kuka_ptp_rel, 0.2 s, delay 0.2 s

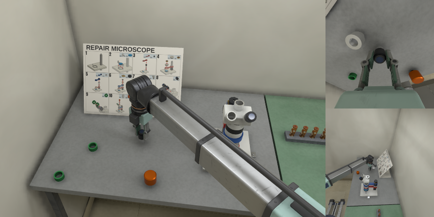R joints 46 89 203 203 0 -89 75, 656 -619 51, 0 0 -100, -86 51 0, 30. Torso joints 587. Base. Camera 486 142 891, 9 -73 -67, -99 -12 1

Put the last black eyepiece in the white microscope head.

PTP_REL {A1 -0.58, A2 1.69, A3 -21.0, A4 -21.1, A5 -2.13, A6 0.70, A7 0.53}
GRIP(0.0)
